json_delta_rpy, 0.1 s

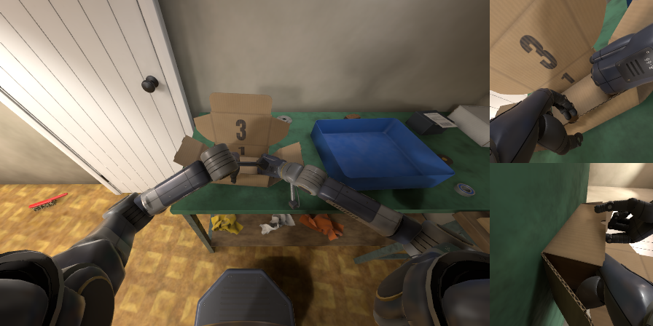R 540 -88 36, 82 -7 -58, 8 100 0, 0, tips 16 39 124, 25 52 125, 6 51 125, -10 43 56, -22 41 51. L 461 38 65, 0 0 -100, -100 2 0, 31, tips 15 -24 125, 23 -70 126, 7 -70 125, -10 -40 66, -22 -39 59. Base. Head 0 50. Camera 110 0 553, 64 0 -77, 0 -100 0

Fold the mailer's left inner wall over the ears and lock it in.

{"left": {"position": {"x": -1.7, "y": 7.9, "z": 14.7}, "rotation": {"roll": -0.5, "pitch": -0.9, "yaw": -2.6}}}
